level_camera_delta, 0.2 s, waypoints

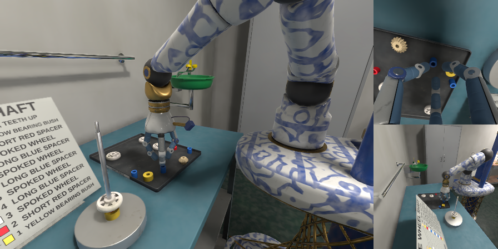R -74 276 473, 0 100 -1, -76 0 -65, 27, tips 0 -21 146, 19 11 147, -18 11 146. Base. Camera 338, 0 34 94, 100 -1 0

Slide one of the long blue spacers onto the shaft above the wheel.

R502512504500500499501t500500500i500500500m499500500 B500500500
